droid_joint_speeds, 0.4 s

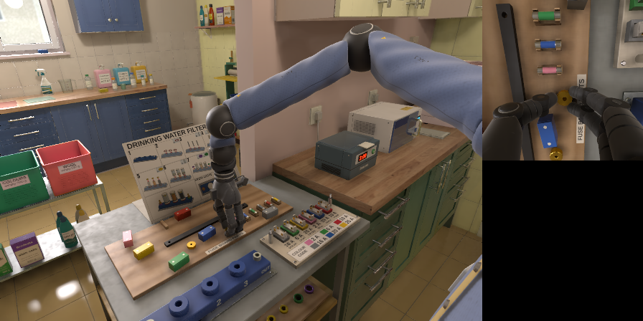R joints 107 24 -119 102 -66 11 -12, 759 -85 20, 0 0 -100, -100 3 0, 17, tips 0 -20 176, 15 20 178, -15 19 178. Torso joints 676. Base. Camera 107 310 596, 75 -52 -41, -59 -81 -4

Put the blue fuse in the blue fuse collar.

[0.14, 0.02, 0.04, 0.03, -0.07, 0.13, 0.01, 0.86, 0.000, -0.007, 0.000, 0.000, 0.004, 0.000, 0.000, 0.003, 0.000, -0.001, 0.000, 0.000, 0.000]
